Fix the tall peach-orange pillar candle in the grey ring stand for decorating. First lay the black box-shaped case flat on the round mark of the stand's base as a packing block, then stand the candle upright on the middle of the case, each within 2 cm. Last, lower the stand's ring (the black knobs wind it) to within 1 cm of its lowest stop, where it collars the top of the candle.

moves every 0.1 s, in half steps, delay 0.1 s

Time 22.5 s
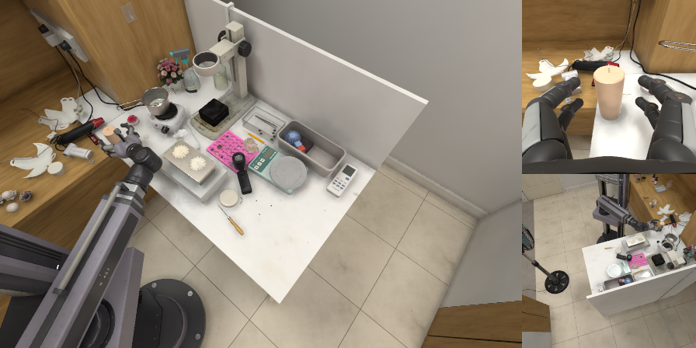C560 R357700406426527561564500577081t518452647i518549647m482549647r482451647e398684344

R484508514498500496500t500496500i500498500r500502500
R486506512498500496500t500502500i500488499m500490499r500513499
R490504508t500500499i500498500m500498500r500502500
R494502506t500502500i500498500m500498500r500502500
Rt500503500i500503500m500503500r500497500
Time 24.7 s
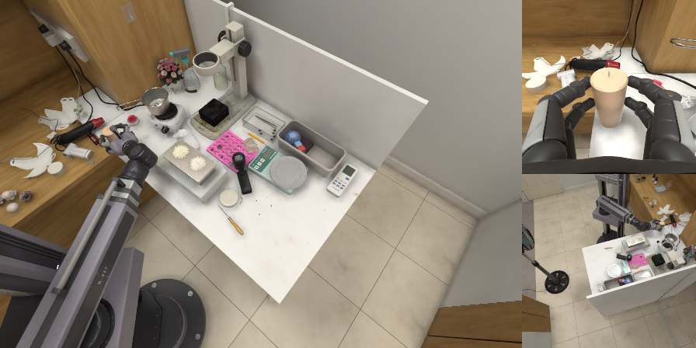C560 R354702410427530561564500577046t518470647i518532646m482531647r482470647e394684348

Ri500485497r500513497
hold
hold
R500496500
R500484500e500482500
R500466500e500466500
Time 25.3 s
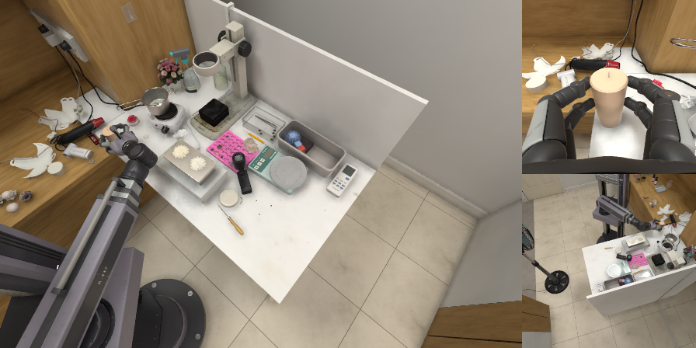C560 R354702410427530561564499577044t518471646i518531646m482530646r482471646e394683348

R500452500e500456500
R500440500e502452498
R500442498e502454498
R500446498e502454498
R500448500e500454500
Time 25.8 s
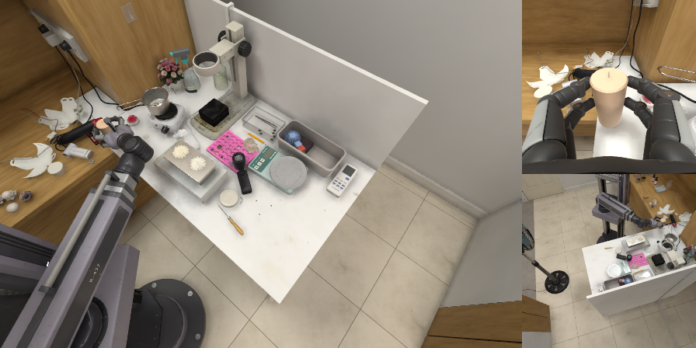C560 R354691410426529561564500577044t518471646i518530646m482530646r482471646e394673347

R500452500e500454502
R500462500e500454502
R500480500e500474502
Re500492502
R500502500
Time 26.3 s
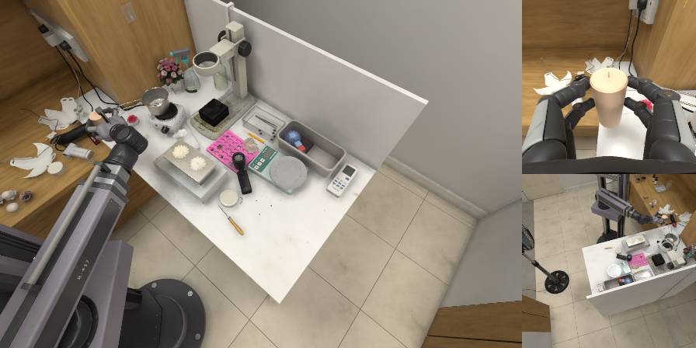C560 R354680410427531561564500577044t518471646i518530646m482530646r482471646e394662348

hold
hold
R524496502500508502500
R552494502500516502500
R582492502502524502500
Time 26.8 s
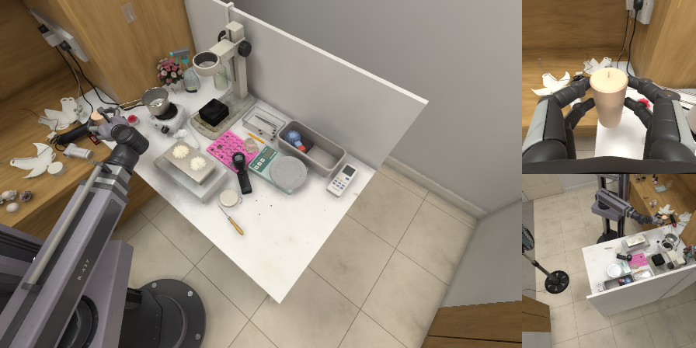C560 R357680410429530563566500575044t518471646i518530646m482530646r482471646e395662347

R600494502500528502500
R620496502498534504500
R626498504498538502500
R630500511498544500500
R630502517498548500500
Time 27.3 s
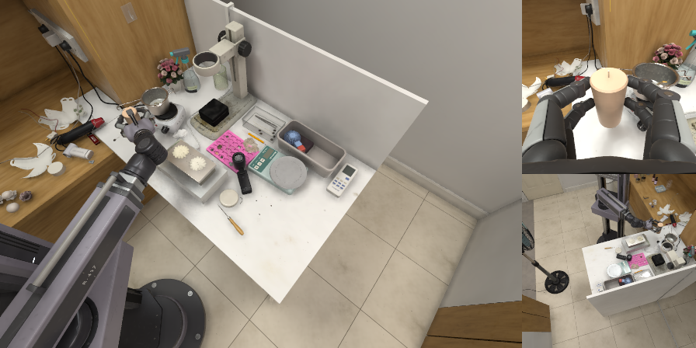C560 R386679412449528581585502553044t518471646i518530646m482530646r482471646e407662339

R628500525498554500500
R624498530500556498500
R624494538504558498500
R622494544504554498500
R616492552506548498500
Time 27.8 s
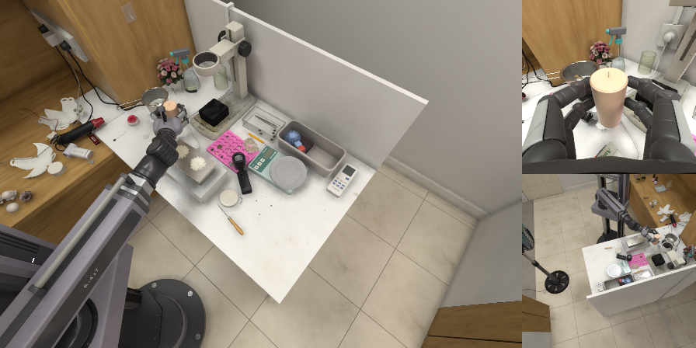C560 R420679420491528596600502509044t518471646i518530646m482530646r482471646e415661337

R610490560506542496500
R590492562504532498500
R570496564500524498500
R548504560496516500500
R530510554494508500500
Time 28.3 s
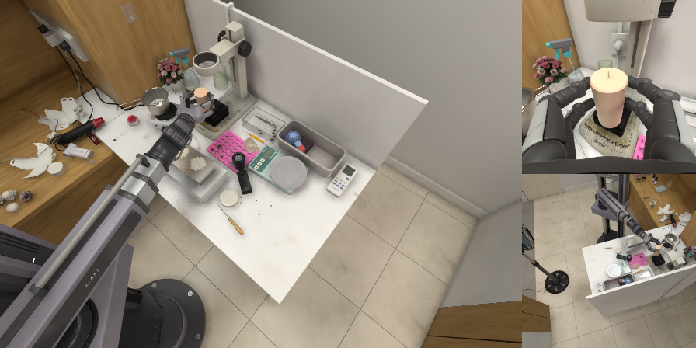C560 R444678435520526595598500479044t518471646i518530646m482530646r482471646e421662352

R518510542494504502500
R510510534496502502500
R506508524496500500500
R504506518
R502504510
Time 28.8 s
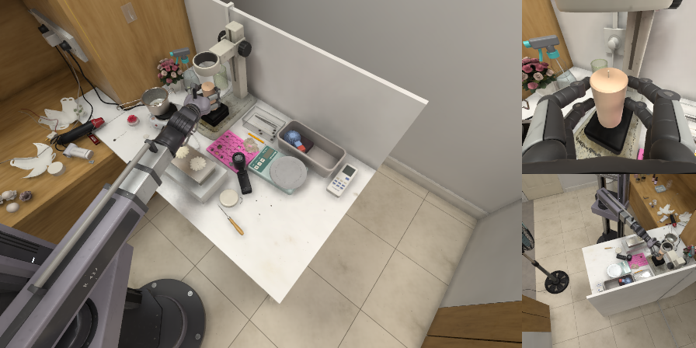C560 R448680445522530593597500477044t518471646i518530646m482530646r482471646e424661364

hold
R500500500
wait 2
R500500500
R500502500
R500504500
R500506500
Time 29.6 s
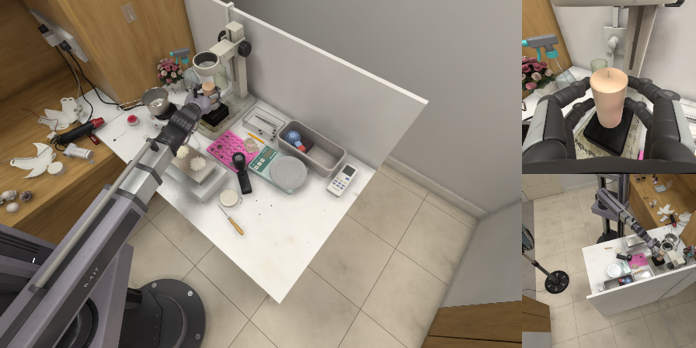C560 R448681446522531593597500477044t518471646i518530646m482530646r482471646e425662366

R500508500e498508500
R500508500e498510500
R500510500e498510500
R500508500e498508500
R500508498e498508500
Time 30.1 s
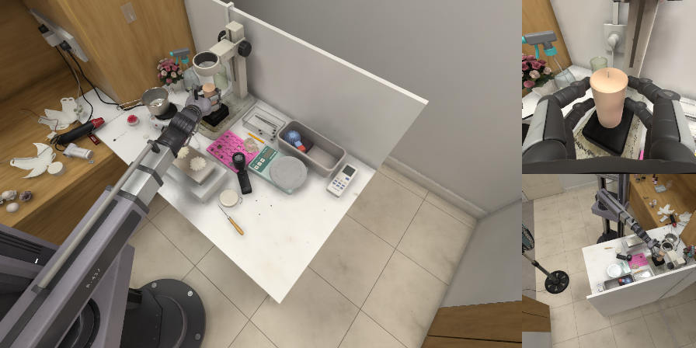C560 R448683446522530593597500477044t519471646i518530646m482530646r482471646e425664366

R500498500e500498500
hold
R500498500
hold
hold
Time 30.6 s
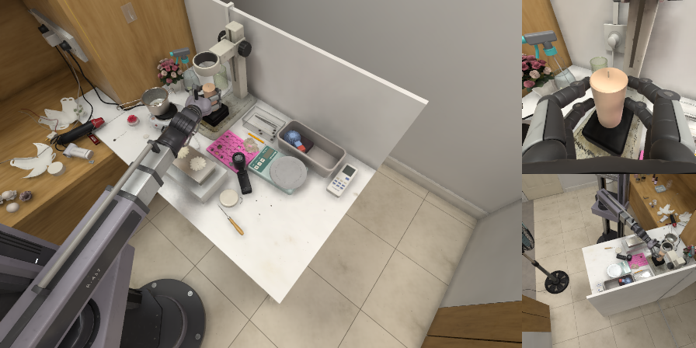C560 R448683446522530593597500477044t519470646i518530646m482530646r482471646e425664366

R500500500t500506499i500492498m500492499r500508498
Rt500501500i500499500m500499500r500501500
Rt500499500i500501500m500501500r500499500
Rt500499500i500501500m500501500r500499500
Rt500498500i500502500m500502500r500498500
Rt500498500i500502500m500502500r500498500
Rt500493500i500507500m500507500r500493500
Rt500491500i500508500m500508500r500491500
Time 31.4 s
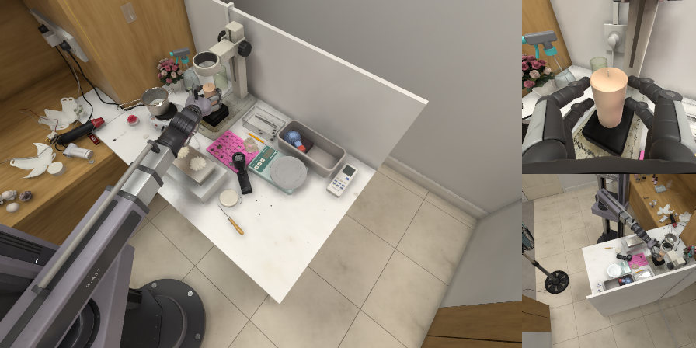C560 R448683446522530593597500477050t519467647i518534646m482533646r482467647e425664366

Rm500507500
Rt500497500
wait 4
R500500498
R498500496
R496500488
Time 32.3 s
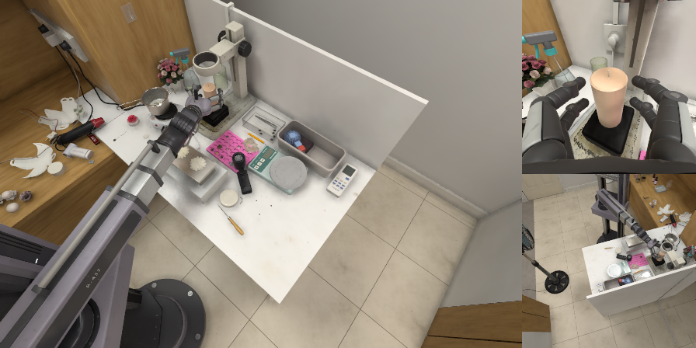C560 R448683446522530593597500477065t519459647i518541646m482541646r482459647e425664366

R494500472
R492496450502500502500
R492492424506500510500
R504490416510502524500
R532490436514502542500
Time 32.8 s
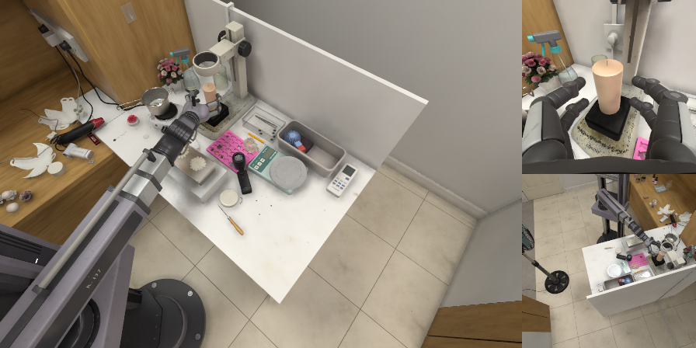C560 R447682436521529593597503477065t519459647i518541646m482541646r482459647e423664356

R558488476518498554500
R580478504522494560500
R590468522522490554500
R598462540522482538500
R598460550520476524500
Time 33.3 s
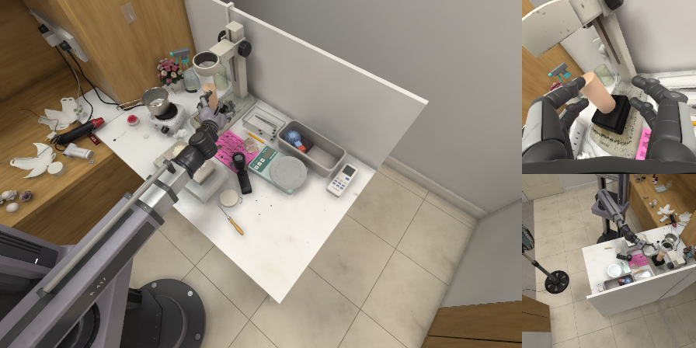C560 R462677430507521598586548484066t519459647i518541646m482541646r482459647e443664349

R588458556520470520500
R574456554520464522500
R566450550520458524500
R560448544520454524500
R552448542520454520500
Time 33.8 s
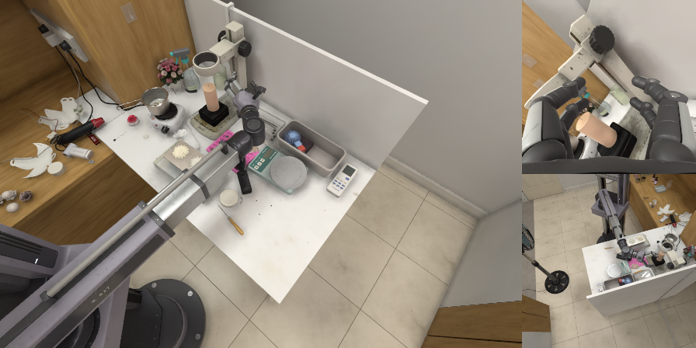C560 R482665443475502597573566517066t519459647i518541646m482541646r482459647e481664365

R542454542518456516500
R532468544514464510500
R520480542508472506500
R510488538504480504500
R504494532502488502500
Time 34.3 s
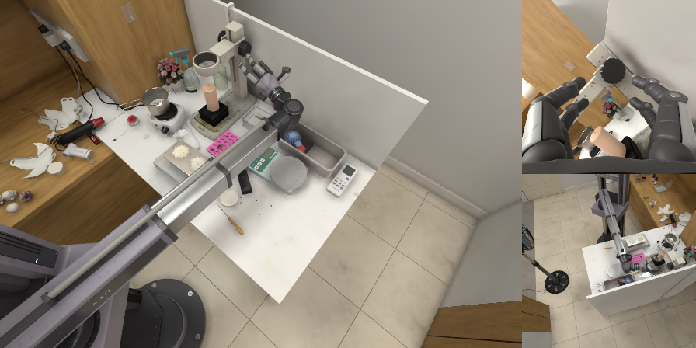C560 R491655454444485582552570548066t519459647i518541646m482541646r482459647e508664386

R502498526502494500500
R500500518500496500500
R500500508500498500500
hold
hold
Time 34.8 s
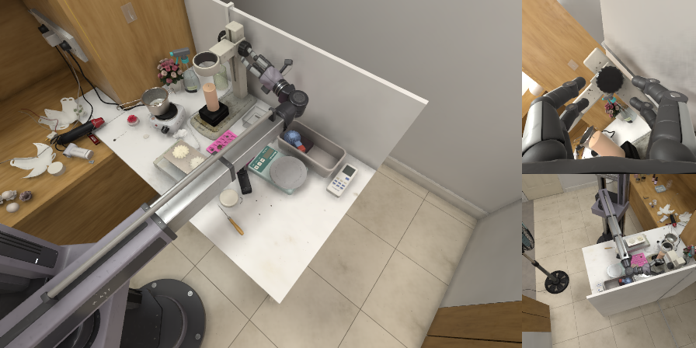C560 R492654460439484578548570553066t519459647i518541646m482541646r482459647e512664394

R496500506t500504500i500496500m500496500r500504500
R492498514502500500500i500494500m500494500r500506500
R486496522t500502500i500498500m500498500r500502500
R484496524502500502500t500503500i500496500m500496500r500504500
R482496524t500501500i500501500m500501500r500499500
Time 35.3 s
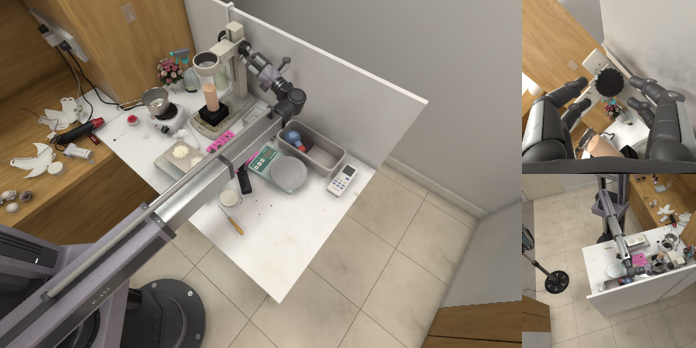C560 R490654463439483577548569553058t519462647i518537646m482537647r482463647e511664396

R484496522502500502500m500501500
R486496520t500499500i500501500m500501500r500499500
R488498518
R490498514
R492498510502500500500
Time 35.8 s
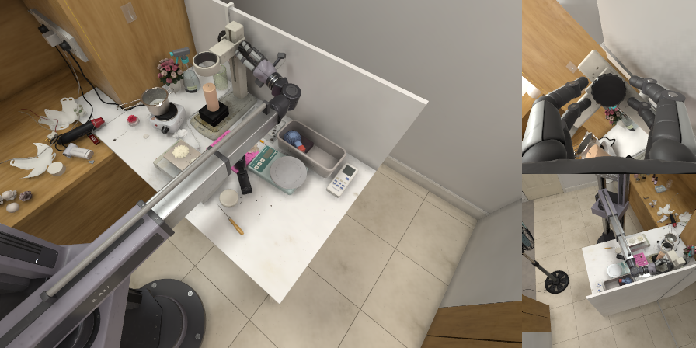C560 R486653468439482577548569554058t519463647i518537646m482537647r482463647e507664401

R494498508
R496498506
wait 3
Rt500505500i500495500m500495500r500505500
hold
Rt500505500i500495500m500495500
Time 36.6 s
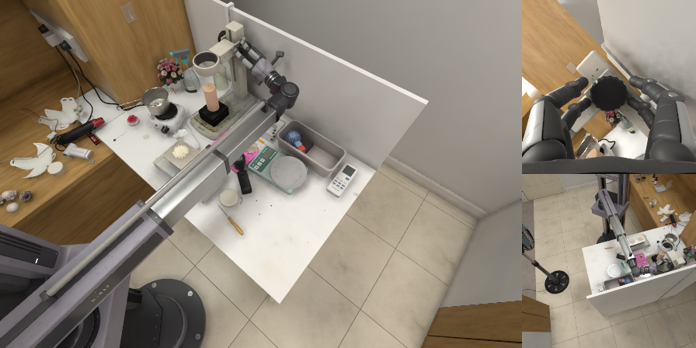C560 R485652469439481577547569555056t519464647i518536647m482536647r482463647e506664403

Rt500505500i500495500m500495500r500505500
Rt500505500i500495500m500495500r500505500
Rt500505500i500495500m500495500r500505500
Rt500505500i500495500m500495500r500505500
Rt500505500i500499500m500495500r500505500
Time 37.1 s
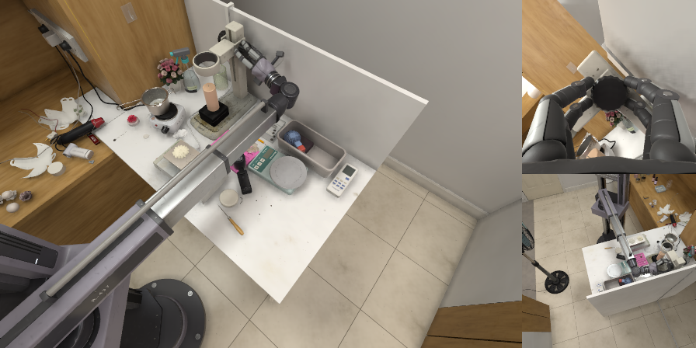C560 R485652469439481577547569555040t519473647i518529647m482528647r482466647e506664403

Rt500500499i500501500m500499500r500505500
Rr500505500
Rr500506500
Ri500499500
Rt500499501r500502500
R498502504t500503500i500494499m500494499r500506499
Rt500507498i500489497m500488497r500512497
Rt500509497i500485496m500485496r500516496
R498502504504502494500
R498502502512506484500t500508498r500510499
R498504502522508468500t500509498i500488497r500505500
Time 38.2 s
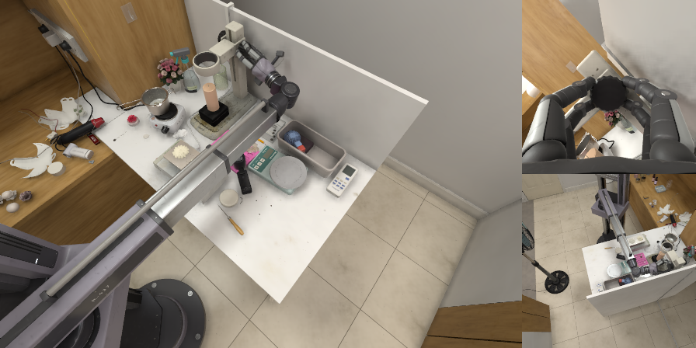C560 R485652469438481577549566556036t519474646i518526646m482524646r482474645e506664403

R498506502532512454500
R496508502540514444500
R496510502544516438500
R496510504546516432500
R496510504548516432500
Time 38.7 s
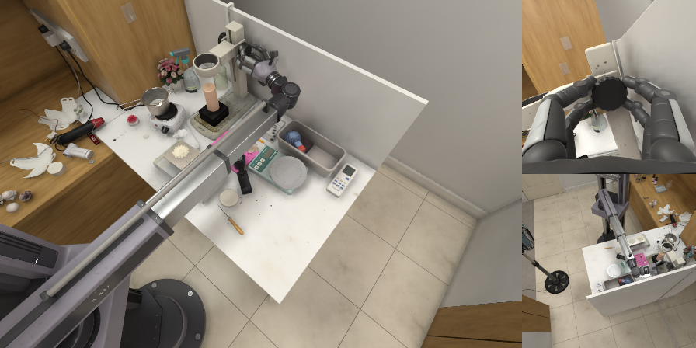C560 R485654469438483577574518564034t519476646i518526647m482525647r482474645e507664403

R496510504548514432500
R496510504548514432500
R496510502548514432500
R496510502548514430500
R496510502548514430500
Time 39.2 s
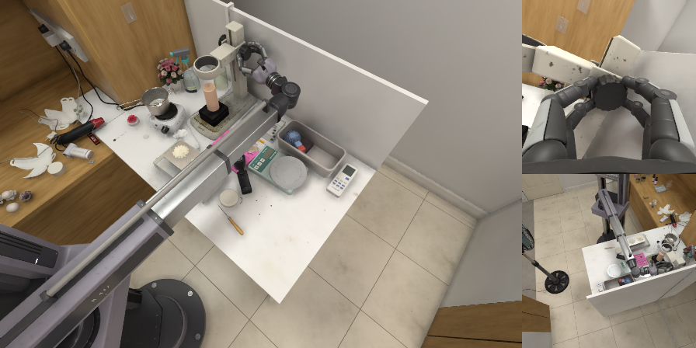C560 R485656469437487577570448549033t520476646i518526646m482525647r482474646e507664403

R496510502548512432500
R496510502548510430500
R496510502548510430500
R496510502548510432500t499505499m501486495
R496510502548510432500
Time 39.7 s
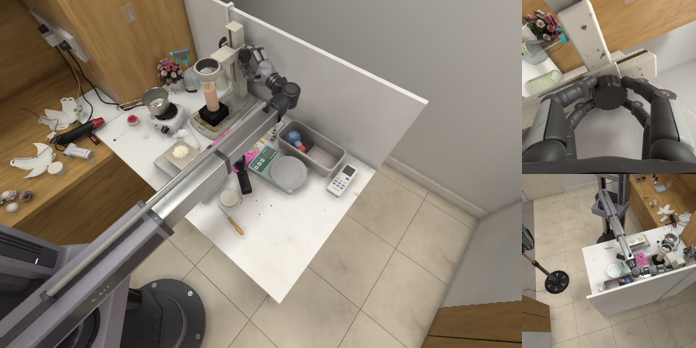C560 R485659469437491577527404511032t520476645i518524646m482525647r482474646e508664403

R496510502548510430500
R496510502548508430500i501492498m501486495r501506498
R496512502548506432500
R498512502548506430500i501494499m501488496r501508498
R498512502548506430500
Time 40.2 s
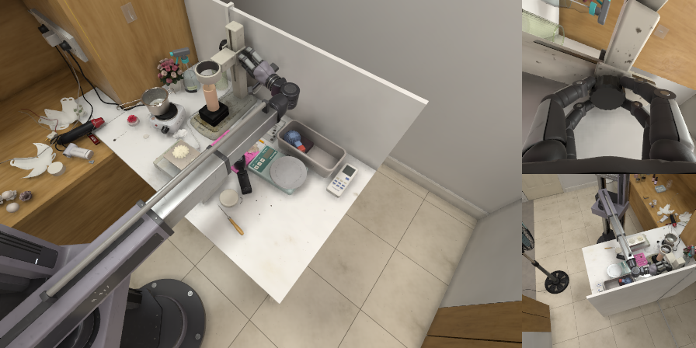C560 R485661469437495578469410469032t520474646i518523645m482523645r482472647e507664403

R498514502546504430500
R500512502542504436500i501495500m501490498r501509498
R500512502538504444500t498509497i501495499m501491498r501510497
R500510504532504452500i501494499m501491498r501509497
R498508504524502462500i501494499m501491498r501509498
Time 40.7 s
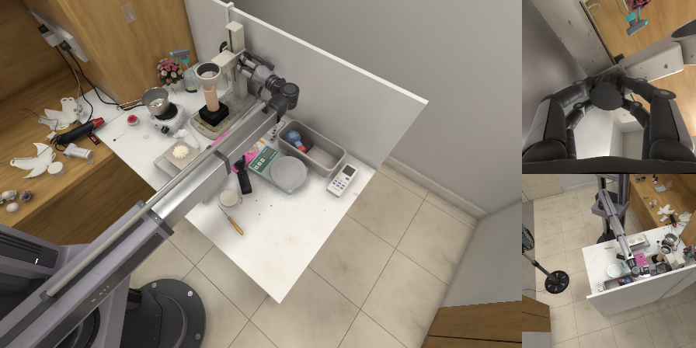C560 R485663469437498578430457443033t519474646i518523645m482522645r482472647e507664402

R500506502516502474500
Ri501494499m501491498r501509498
Ri501494499m501491498r501509498
Ri501494499m501490498r501509498
Ri501494499m501490498r501508498
Rt500504499i501497499m501495499r501504499
Rt501500500i500499500m500499500r500501500
Rt500499500i500501500m500501500r500499500
Rt499498500i500502500m500501500r500498500
Rt499498500i500502500m500502500r500498500
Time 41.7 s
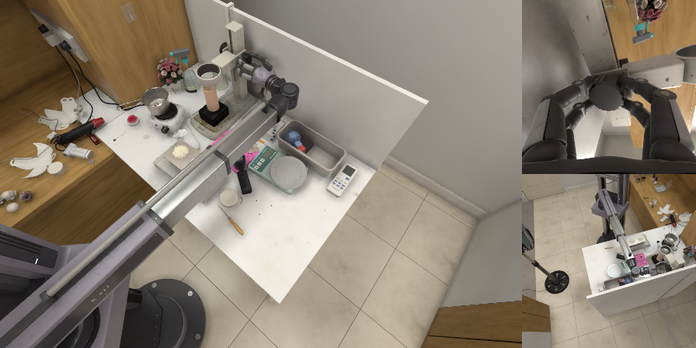C560 R485664469437500578425474440036t519472647i518525645m482524645r482471647e507664402

Rt500497500i500503500m500502500r500497500
Rt500492500i500511501m500510501r500492500
Ri500513501m500512501r500494500
Ri500515502m500510501
Ri500514502m500504501r500499500
Ri500513502
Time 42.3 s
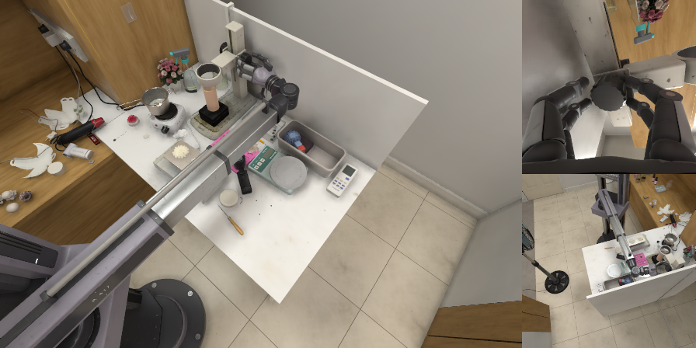C560 R485664469438500578424474440052t519464647i518532645m482536646r482463647e507664402

Ri500512501
Ri500499500
Ri500494500
hold
R498500502i500496500
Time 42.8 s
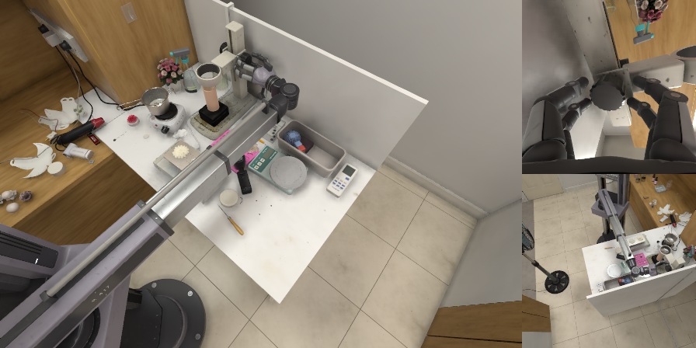C560 R485664469438500578425474440061t519463647i518541647m482536646r482463647e507664402

R500500498498502502500
R506502494496502506500
R510502488484502520500m500502500
R514502486468500540500m500501500
R512502486454500558500m500499500
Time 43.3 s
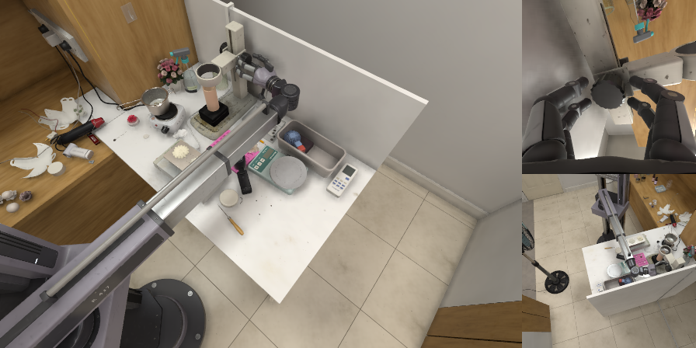C560 R486664468438500579426467442058t519463647i518537647m482537647r482463647e508664401

R508502492448500568500m500499500
R504500496444500574500
R502500498442500576500
R500500500442500574500
R500500500442500574500
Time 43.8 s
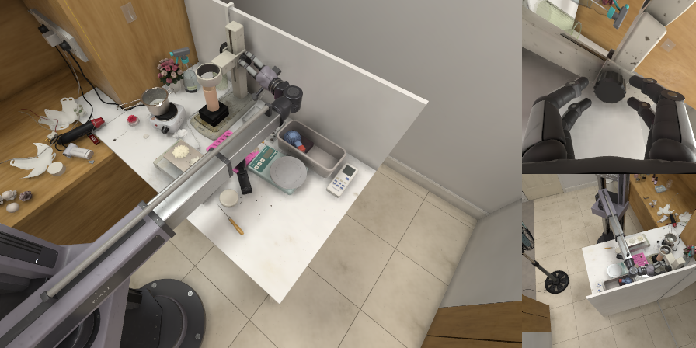C560 R488664466438500579464411472058t519463647i518537647m482537647r482463647e509664399

R498500502444498572500
R496500506446498570500
R492500510452500562500
R488498516464500548500
R486498516476500532500
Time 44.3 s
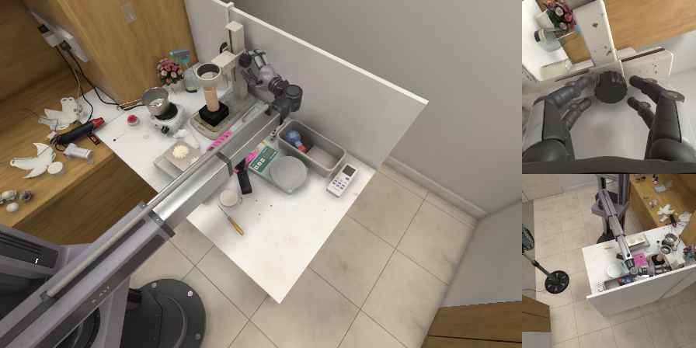C560 R487665467437501578524405520058t519463647i518537647m482537647r482463647e509664400

R488500516488500516500
R492500510496500506500
hold
hold
Ri500497500m500497500r500503500
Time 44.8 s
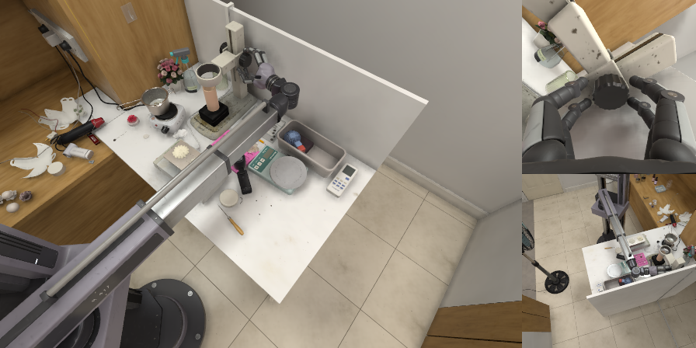C560 R485664470437500578538413531058t519463647i518537647m482537647r482463647e507664403

Ri500495500m500495500r500505500
Ri500495500m500495500r500505500
Ri500495500m500495500r500505500
Ri500495500m500495500r500505500
Ri500494500m500495500r500505500
Ri500494500m500494500r500505500
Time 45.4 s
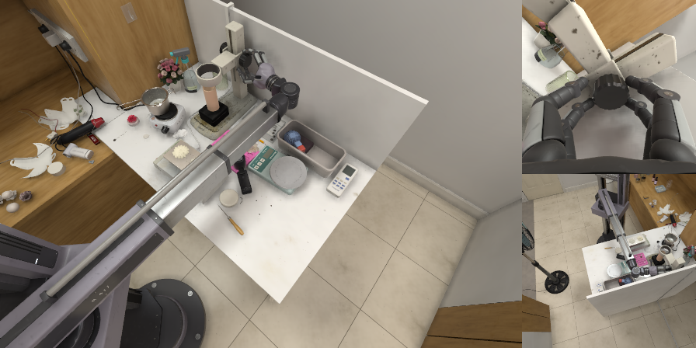C560 R485664470437501578538413531052t519463646i518531647m482530647r482470647e507664403

Ri500500499m500494500r500505500
Ri500500499m500500499r500505500
Rm500500499r500505500
Rr500505500
Rt500503500i500495499m500493499r500504499
Rt500507499i500489498m500487497r500508497
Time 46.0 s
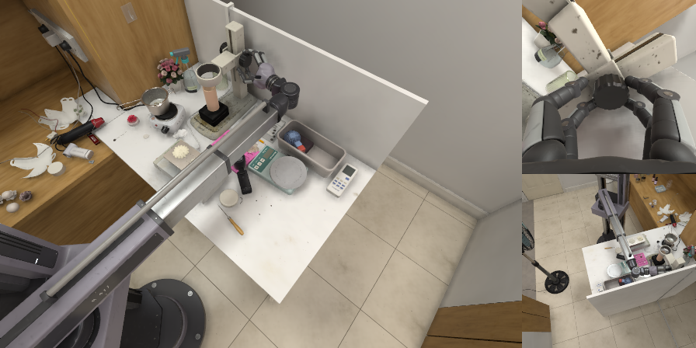C560 R485664470437501577538413531050t519463646i518530646m482527647r482477647e507664403

Rt500510498i500485496m500483495r500513495
R498500502502502498500m500485496r500512496
R498500502510502488500i500487497
R498502502518502476500
R500504502528500462500
R498506502536500450500i500487497
R498508502542500442500t500505500i500487497r500514496
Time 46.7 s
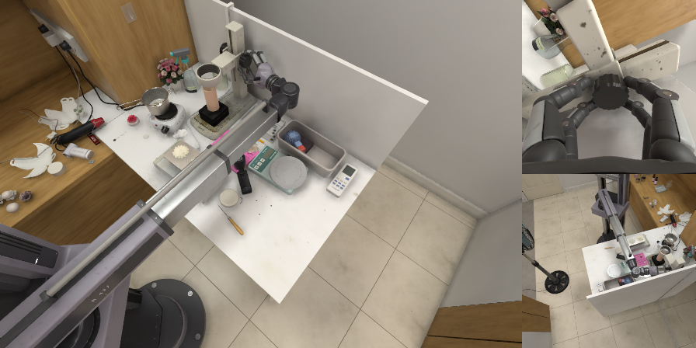C560 R485665470437501578524405521044t519467646i518528646m482525646r482478646e507664403

R498510500546498436500t500502500r500513496
R498510500546498432500i500489498r500514495
R498512502548498432500
R498512502548498432500i500491499m500491498
R498512502546496432500
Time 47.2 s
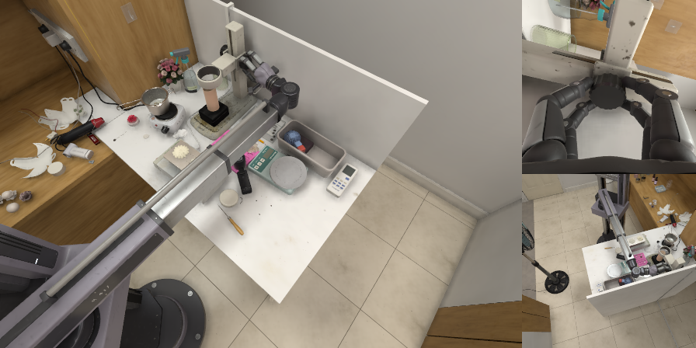C560 R485666470437503578472406481038t519471645i518525645m482522645r482475647e507664403

R498512504546496432500m500493499
R498512504546496432500t500503500
R498512504542498440500t499503499r500516494
R498510504534498450500i500490498
R498508504528498460500m500493498r500515495
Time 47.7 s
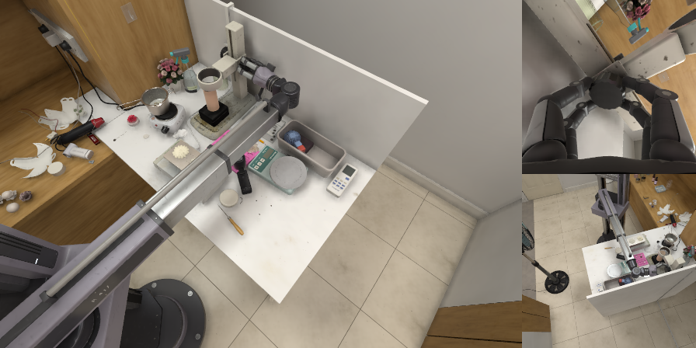C560 R485668470436506577432449448040t519471646i518526645m482521645r482476647e508664404

R498506504522500468500
R500504504514500482500
Rr500514496
R500506504502502496500t500504499m500494499
Ri500488497r500513496
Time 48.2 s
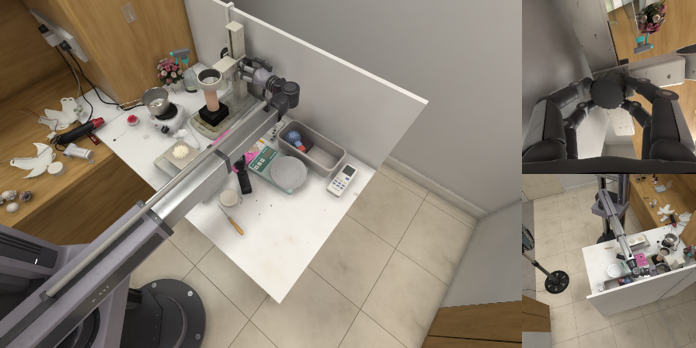C560 R485668470436507577425473440041t518470645i518527646m482521645r482477646e508664404

hold
R500502502500500500500
hold
hold
hold
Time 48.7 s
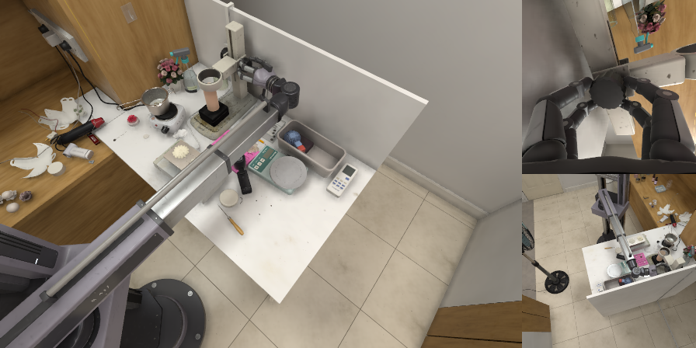C560 R485668470436507577425473440041t518470645i518527646m482521645r482477646e508664404

R500500500500500500500m500495499
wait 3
Rr500512496
R500502502500502498500t500502499i500494499m500498499r500506498
R500504504500502496500t500499500i500500501m500501500r500500501
R498506504500502496500i500501500r500499500
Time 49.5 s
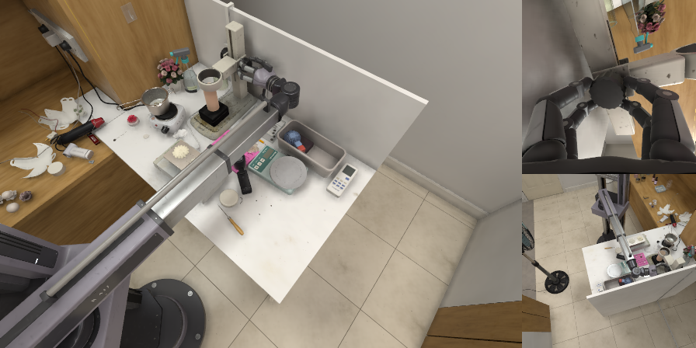C560 R485668470436507577425473440042t518470645i518528646m482521645r482477646e508664404

Rt500498500i500501500m500502500r500498500
R498504504t500497500i500502500m500502500r500498499
Rt500496500i500504500m500502500r500497499
Rt500491501i500511501m500515501r500486500
Rt500486501i500519500m500524500r500481500
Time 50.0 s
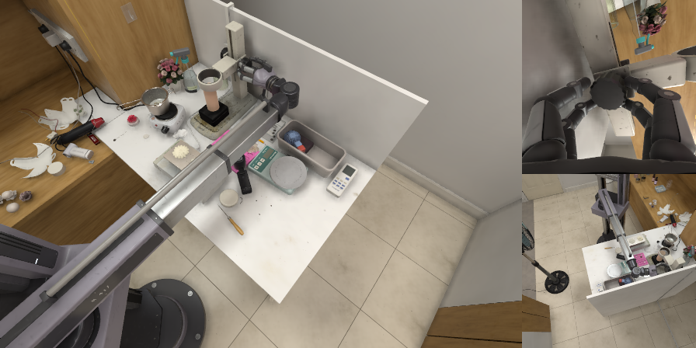C560 R485669470437508577424474440047t519466645i518530645m482525645r482474646e508664403

Rt500489501i500522501m500527500
Rt500496500i500520500m500524499r500491500
Ri500506500m500522500r500492500
Rt500501500i500496500m500520500r500491500
R496502504m500508501r500491500
